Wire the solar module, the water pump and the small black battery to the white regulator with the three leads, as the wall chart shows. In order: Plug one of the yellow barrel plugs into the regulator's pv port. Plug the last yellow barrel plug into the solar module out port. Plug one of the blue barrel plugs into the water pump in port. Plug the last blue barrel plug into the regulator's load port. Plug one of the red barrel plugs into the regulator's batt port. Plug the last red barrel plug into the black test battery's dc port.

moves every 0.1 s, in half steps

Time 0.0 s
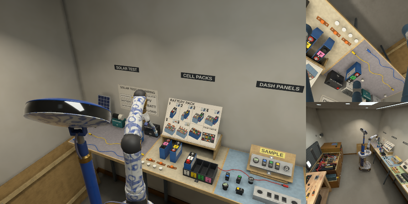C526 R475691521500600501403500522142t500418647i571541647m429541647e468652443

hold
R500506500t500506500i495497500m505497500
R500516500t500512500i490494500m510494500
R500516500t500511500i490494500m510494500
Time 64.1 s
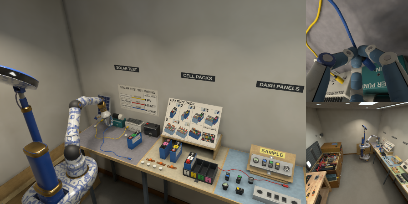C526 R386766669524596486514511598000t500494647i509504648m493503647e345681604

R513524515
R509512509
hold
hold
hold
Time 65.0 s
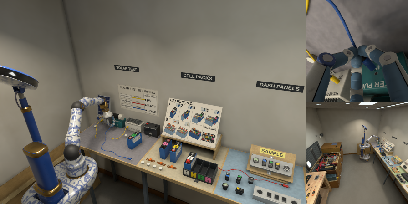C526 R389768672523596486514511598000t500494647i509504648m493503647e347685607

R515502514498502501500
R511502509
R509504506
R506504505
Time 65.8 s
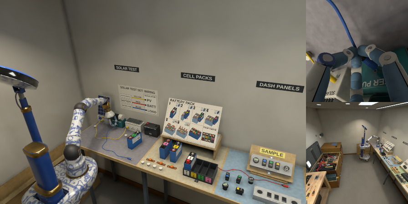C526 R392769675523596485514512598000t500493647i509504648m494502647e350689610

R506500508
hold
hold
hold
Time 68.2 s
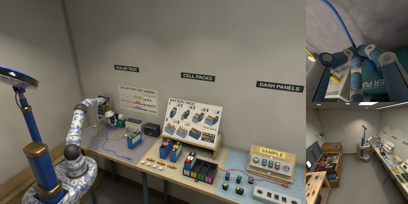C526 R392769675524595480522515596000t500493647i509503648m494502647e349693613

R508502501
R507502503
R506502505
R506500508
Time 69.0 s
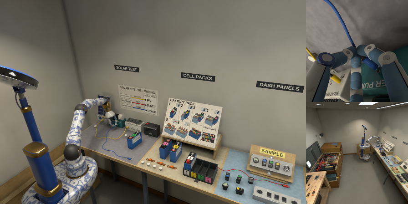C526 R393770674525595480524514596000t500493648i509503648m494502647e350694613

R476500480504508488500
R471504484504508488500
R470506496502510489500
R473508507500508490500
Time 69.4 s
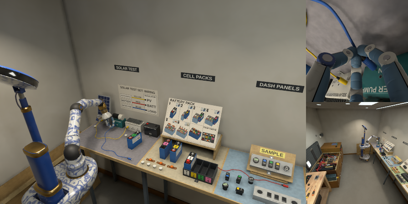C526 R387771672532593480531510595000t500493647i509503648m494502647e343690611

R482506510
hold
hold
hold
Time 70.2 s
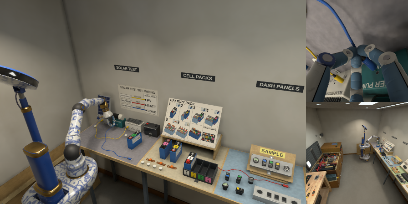C526 R390769674526594480525514596000t500493647i509503648m494502647e346691612

R515498504499496508500
R511502502
R508502501
R507502503
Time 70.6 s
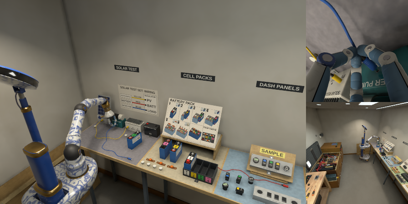C526 R392769674524595480524515596000t500493647i509503648m494502647e349692613

R507504503
R507504503
R506502505
R507500507
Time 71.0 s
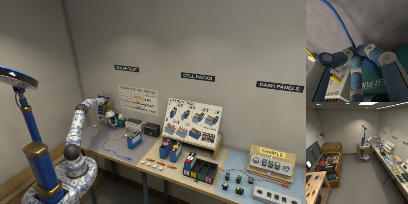C526 R393770675524595479524515596000t500493648i509503648m494502647e350694613

hold
hold
hold
R499498506
R497498507
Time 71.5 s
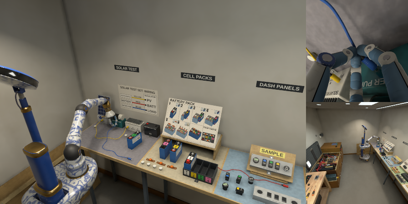C526 R393770676524595479524515596000t500492648i510503648m494501647e351694614

R499498508502498499500
R502498510503498498500
R506498513505498497500
R509500516507498495500
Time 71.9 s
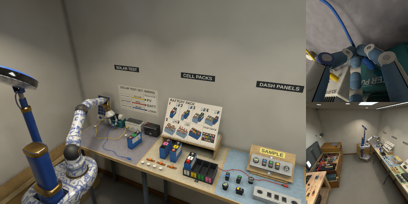C526 R393770677526595481523513597000t500491648i510502648m494500647e350695614

hold
hold
Ri486496492
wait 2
R501498504500500500500
R500496500498502501500
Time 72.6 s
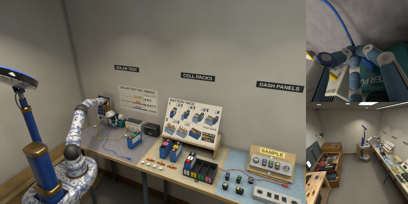C526 R393770677526595482523512597000t500490648i508500647m494499646e350695614

R500496503
R501496509503500500500
R505496514508496497500
R508496519511496495500
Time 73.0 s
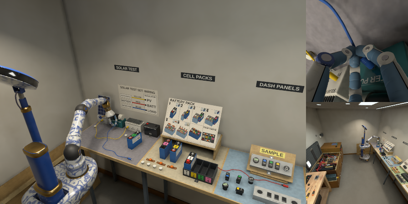C526 R393769677526595482523512597000t500490648i508500647m494499646e350694614

R509498520510496493500
R511498522
hold
R506500513
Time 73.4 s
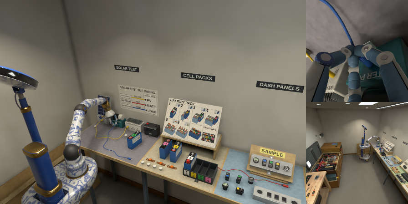C526 R394769679529595486521508597001t500489649i507498646m494497646e349694613

R506500513
hold
hold
R505500507503500500500
R501500502498500501500
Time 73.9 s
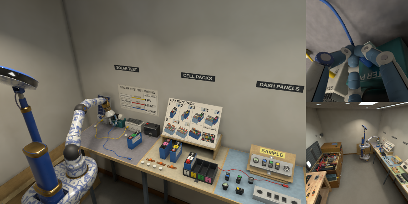C526 R393769679528595486522508597001t500489649i507498646m494497646e350694613

R500500497495502503500
R499498496495502503500m513499493
R499498496497502502500
hold
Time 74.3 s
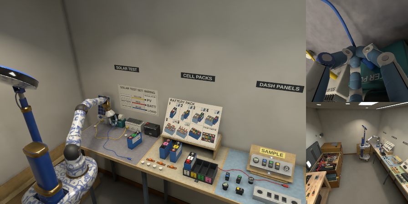C526 R393769678526595482523512597000t500492648i506501647m494500647e350694614

R501500502
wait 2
R500500500498500501500
R499500498
R499500498498500501500
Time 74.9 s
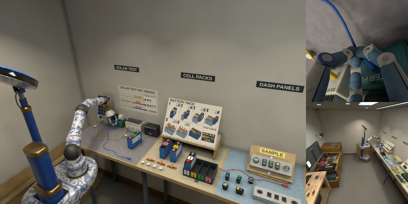C526 R393769678526595481523513597000t500492648i506502647m494501647e351695614

hold
hold
R499500498
R499500496498502501500
hold
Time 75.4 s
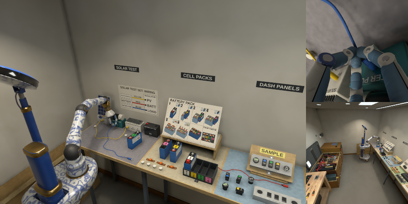C526 R393769677525595480523514596000t500493647i506503647m494502647e351695614

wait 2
Rt500509495i490494493m511495493
Rt500502497i497498496m504499496
Rt500494499i505503499m496503499
Rt500491499i507504500m493505500
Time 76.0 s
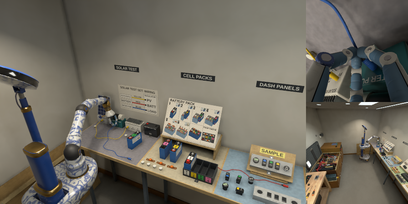C526 R393769677525595480523514596000t500492646i507504646m493503646e351695614

Rt500491500i507504501m493505501
Ri506504501
Rt500499500i502501500
R500500500m500501500
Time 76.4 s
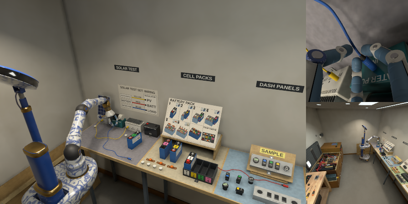C526 R393769677525595480523514596016t500484646i514508646m486508647e351695614

hold
Ri499500500m501500500
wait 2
R500478483
R501456460500502500500
R509448430501512502500
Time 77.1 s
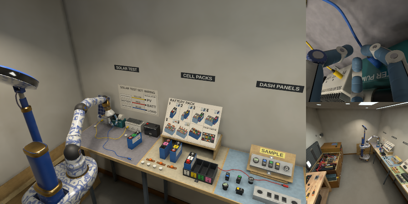C526 R393765673525595480524514596015t500484646i513508646m487508647e350690611

R517456410503524505500e490424441
R523468401505532507500
R525476399506538505500
R525486407506540505500
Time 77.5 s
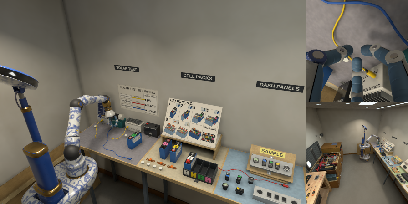C526 R397758654517596480542511590015t500484646i513508646m487508647e349675598

R524490412506540505500
R524494417506540505500
R524496419508540504500
R524498422508540504500
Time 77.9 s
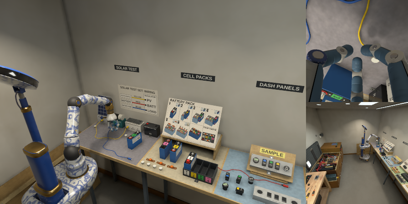C526 R402757636508598482566508575015t500484646i513508646m487508647e351666587

R522500423508538504500
R523502425508538501500
R523504425508538501500
R524504422508540501500
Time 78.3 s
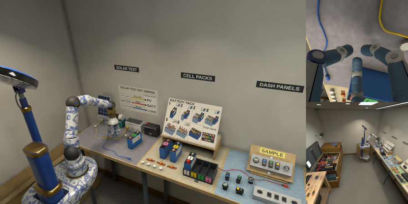C526 R406758621502599487584505554015t500484646i513508646m487508647e353661577

R525506421508540501500
R526508418509538499500
R527512417509538499500
R530516410508538497500
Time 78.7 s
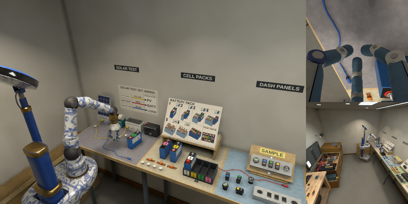C526 R412760604499600494596503529015t500484646i513508646m487508647e356656566

R532520407508538497500
R534528403506532498500
R535534404503524498500
R532540424502514499500
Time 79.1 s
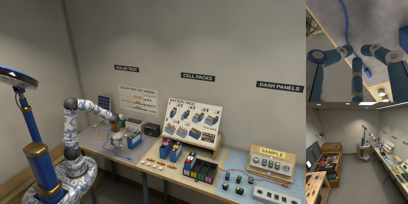C526 R419765584499600500600501506015t500484646i513508646m487508647e358655559

R524538451
R514528475e513510525
R506514488e504506517
R502504496
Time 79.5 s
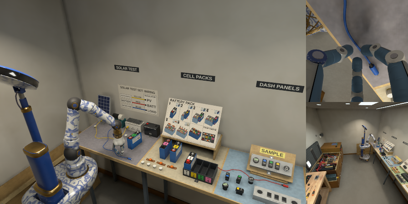C526 R422771577499600500600501504015t500484646i513508646m487508647e362657564

hold
hold
hold
R514502492
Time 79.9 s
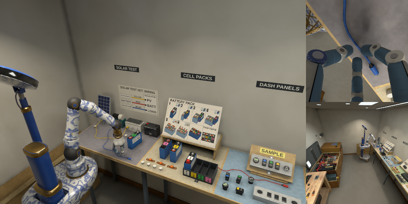C526 R422771577499600500600501504015t500484646i513508646m487508647e362657564

R527506483
R537512479
R537516479
R532522483
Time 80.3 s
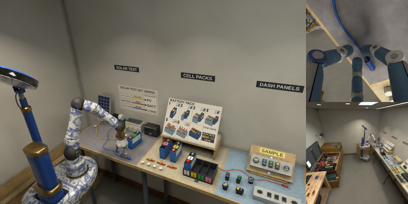C526 R429774574499600500600501504015t500484646i513508646m487508647e367659568

R522524487
R511522492
R505518497
R502512499
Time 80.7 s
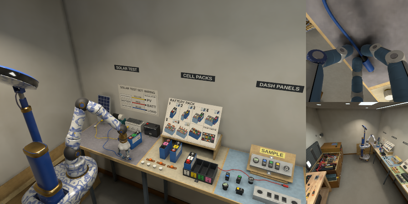C526 R432778572499600500600501504015t500484646i513508646m487508647e372662571

hold
Rm499500500
hold
Rt500502501i499499501m502499501
Rt500504501i497498501m503498501
Rt500504500m504498500
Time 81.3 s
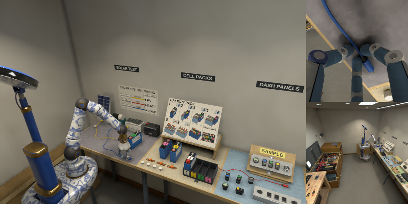C526 R432778572500600500600500504012t500486647i513507647m488507647e372662571

Rt500506500i495497500m505497500
Rt500506500i495497500m505497500
Ri495497500m505498500
Rt500507499i494497499m506497499
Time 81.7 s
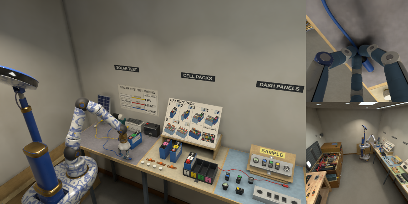C526 R433778572500600500600500504005t500490648i511506648m491505648e372662571

Rt500508499i493496499m507497499
Rt500503498i497498498m507496498
Rm508496498
Rt500508496i491495495m508496495
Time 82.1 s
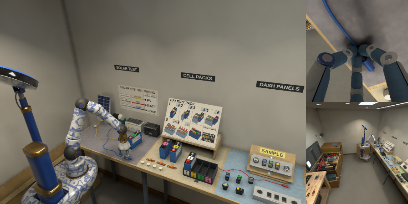C526 R433778572500600500600500504003t500491648i511506648m494503648e372662571

Rt500512495i486493493m511494493
Rt500514494i482491491m513493491
R499500498
R499492498
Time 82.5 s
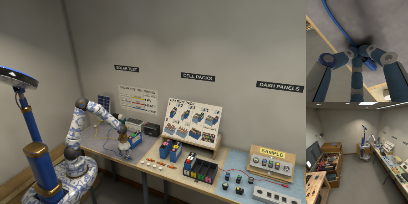C526 R432778572500600500600500504000t500494648i510506648m494503648e372662571

R499482498
R498472501
R500468500
R500468500
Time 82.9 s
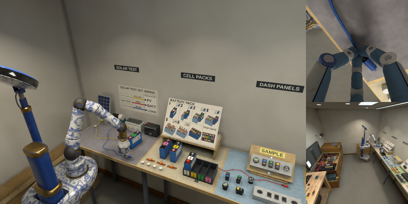C526 R432773572500600500600500504000t500494648i509505648m494503648e369660568

R500478500
R500490500500498500500
hold
hold
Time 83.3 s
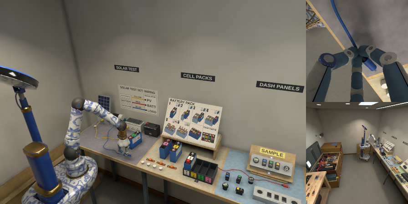C526 R432770572500600500600500505000t500494648i509505648m494503648e368659567

R501472502500488500500
R501444502500476500500
R498428501500466500500
R497428502500462500500
